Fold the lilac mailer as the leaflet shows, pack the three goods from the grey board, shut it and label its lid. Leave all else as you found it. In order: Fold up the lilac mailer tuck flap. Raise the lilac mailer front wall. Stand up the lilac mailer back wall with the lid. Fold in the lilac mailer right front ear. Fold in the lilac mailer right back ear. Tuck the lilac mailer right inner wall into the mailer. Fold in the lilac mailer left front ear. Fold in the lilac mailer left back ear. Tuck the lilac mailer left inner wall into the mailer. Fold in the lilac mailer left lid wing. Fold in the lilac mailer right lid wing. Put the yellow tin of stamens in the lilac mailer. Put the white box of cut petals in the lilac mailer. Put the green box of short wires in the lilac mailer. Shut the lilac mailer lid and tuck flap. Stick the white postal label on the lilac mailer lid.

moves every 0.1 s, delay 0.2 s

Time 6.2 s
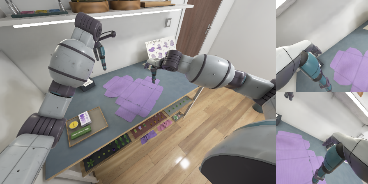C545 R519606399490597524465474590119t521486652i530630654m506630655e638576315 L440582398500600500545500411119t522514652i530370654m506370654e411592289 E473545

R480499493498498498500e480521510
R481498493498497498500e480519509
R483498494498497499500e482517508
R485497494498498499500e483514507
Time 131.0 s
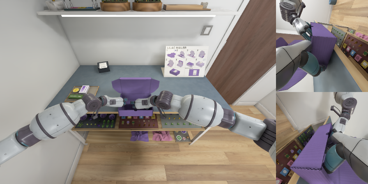C545 R504651366492581558400493496056t521520654i530596655m506597655e632596284 L466651375508566575400506506004t523451651i530427653m506426653e355605262 E500545

L503517502506497502500t502477490i499513495
Rt507497500 L502517502506499502500
hold
Ri505500501
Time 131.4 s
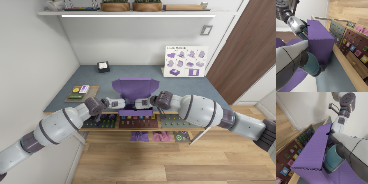C545 R504652367493581559400493497056t520520654i530596654m506597655e632597285 L466652375501562579400502500004t521451651i529428652m506426653e359612258 E500545

L502516503
hold
R503520502 L502513503505500501500
R503518502 L502510503504500501500
R503514502 L502507503504500501500
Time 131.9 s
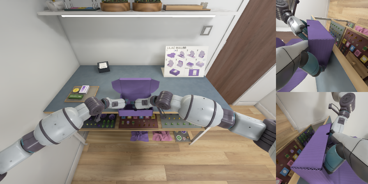C545 R504652367492581559400493496056t520520653i530596655m506597655e632597285 L466651375501562578400501500004t521451651i529428652m506426653e359612258 E500545

R503510502 L502504502503500501500
R502507501 L502503502
R502506501t506496500
R501506507t504497500i502499500 L501503508
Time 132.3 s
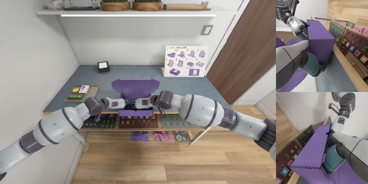C545 R504651366492581558400493496056t523520653i531597655m506597655e633596284 L466651374500563578400501500004t521451651i529428652m507426653e359612257 E500545

R501507514 L500503516
R501507525t500498500 L500503527t503478491i500512496
R501507535t499499501i501498500 L500503534t503479491
R501507539t498499501i500498500 L500503538501500500500t503477490i500513495m500508496
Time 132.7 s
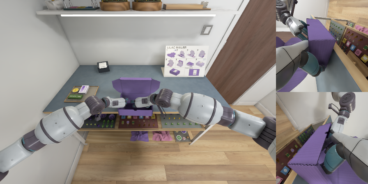C545 R504650368493582557400495496058t526518653i533597655m506597655e631595286 L467651377500561579400501500004t521451651i529427652m507426653e359612259 E500545

R502507539t498500500i500498500 L499503538t503476490i500515495m500510496
R502507539t498501500 L499503538t503479492i500513496m500508497
R501507538t498502500i499497500 L500503537501500500500t503476490i499515495m500509496
R501507533t498502500 L499503531t503478492i499512496m500508497
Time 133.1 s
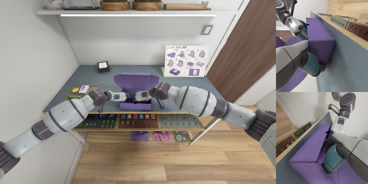C545 R504651383493582557400494496059t524517654i533597655m506597655e626592293 L467651392501561579400501500004t521451651i530427653m506426653e364610269 E500545

R501507525i498497500 L499503523t503478491
R502506515 L499503513t503478491
Ri499497499 L500503505t503475489i500515494m500509496
hold
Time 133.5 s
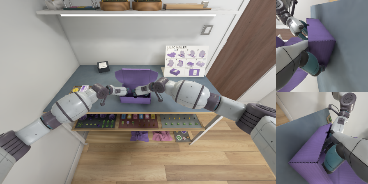C545 R504651396493582557400494496057t522519654i531597655m506597655e620591299 L467651405501561579400501501004t521451652i530428653m506426654e369608278 E500545

Rt500500499
R500505501500501499500t500500499 Lt503479491i499512495m500508496
R501507501i500498500e499499502 L500502500500500500500t501491497i500505498m500503499
R501510501 L500502501499500500500t500501500i500499500m500499500
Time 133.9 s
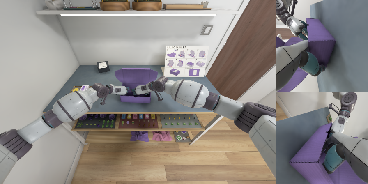C545 R504651397493582557400495496056t522520653i530596654m506597655e620591299 L467651407501561579400501500004t521451652i530428653m506426654e369608279 E500545

R502513502 L500499501499501500500
R502516502i501499501 L500496500499501500500
R502517502t501500501 L500491499498500500500
Ri502500501 L500486498496500500500t500500499i500499500m500499500
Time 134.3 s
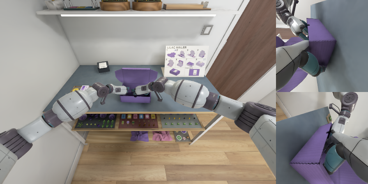C545 R504651397493582557400494497056t520520653i528595654m506597655e620590300 L467650407501562578400500501008t521453652i530426653m506425654e369607280 E500545

R502516503t503501501 L500476496492500500500t500504500i500496500m500495500
Ri503501501 L500467493488500500500t500506500m500497500
L497465493485498497500t500509501i500494501m500496500
Rt504500501i504502501 L493471496484495493500t500506501
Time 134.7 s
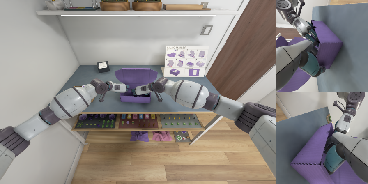C545 R504651397493582557400493497056t519520653i528594654m506597655e620591300 L467641404501568573400500501012t521455652i530424653m506422654e367601283 E500545

Rt505500501 L490480499485493490500t500507501i500493501m500495500
Ri504502501 L489489501486492489500t500504501i500496501m500498501
Ri504502501 L488493503488491488500t500506500i500494500m500495500
Rt505500500 L488494504488490488500t500503500i500498500m500499500
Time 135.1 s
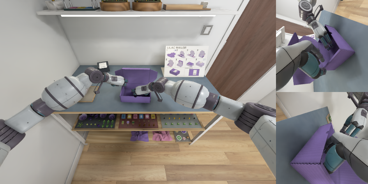C545 R504651398493581558400493497055t520520654i529595654m506597655e620591300 L464631401503581559401509494024t521463653i530418654m506419654e365597285 E500545

Ri504503501 L487495503488490488500t500505500i500495500m500496500
Rt505499500 L488496503489491488500t500502500i500498500m500499500e494498494
L488496503489491488500t500503500i500498500m500497500e494498494
Rt505499500i504503501 L488495504489490488500e495499495
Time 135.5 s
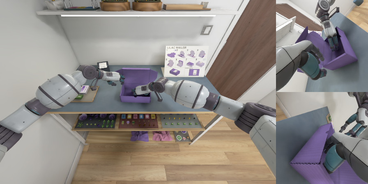C545 R504651398493581558400493497055t521520653i530595654m506597655e620590300 L459627400512590543406525475035t521469653i530412654m506415654e363596283 E500545

Ri504504501 L488496503489490488500t501502500i500501500
L488495503489491488500t501502500m500499500
L488496503489491488500
Rt505499500 L488497503488490488500i500499500m500499500
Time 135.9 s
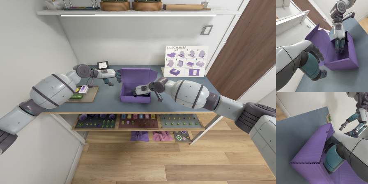C545 R504651398492581558400493497055t521520653i530595655m506597655e620590300 L455624400522592532416534459038t521471653i530411654m506413654e361596281 E500545

Ri503505501 L488496503488490488500i500499500
L488495503489491488500t500501500m500499500
L487497504489491488500
L488499505489490488500t500501500m500499500
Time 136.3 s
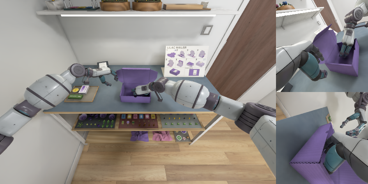C545 R504651398492581558400493497056t521520653i530595655m506597655e620590300 L450621400537591518431540439040t522472653i530411654m506412654e359596277 E500545

Ri503505501 L489499509489490488500
L491501513488490489500t500501500i500499500m500499500
Ri503506501 L494505518487490490500
Rt506499501 L496506522487490491500t500501500e507498511
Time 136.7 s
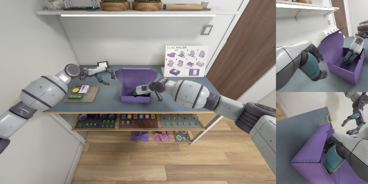C545 R504651398492581558400493497056t521520653i530595655m506597655e620590300 L445619401551586510449539423041t522473653i530411654m506411655e359597276 E500545

L497507524487490491500
L496508525487489491500t500501500i500499500m500499500
Ri503506501 L496509525487489492500
Rt506498501 L497508525487489492500t500501500
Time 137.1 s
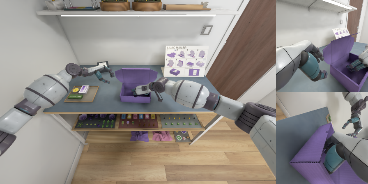C545 R504651398492581558400493497055t521520653i530596655m506597655e620590300 L444621410562579501466528410043t521473653i530410654m506410655e363597282 E500545

L497508525487489492500
Ri502507501 L497509525488490491500t500501500i500499500
Rt506497500 L499510526488490491500
L502510528487489492500
